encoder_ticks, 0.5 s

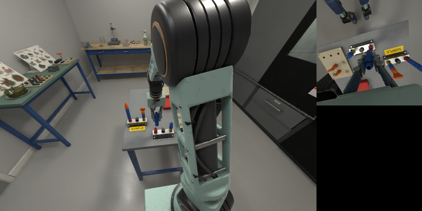R joints -33 17 -26 113 8 52 4, 446 73 160, 0 -2 -100, 3 100 -2, 22. Torso joints 399. Base. Camera 3 124 663, 74 -10 -67, -14 -99 0
1669,2240,1749,3338,2143,2636,2097,22,399,0,0,2048

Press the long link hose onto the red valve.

1652,2262,1737,3354,2169,2606,2085,0,399,0,0,2048
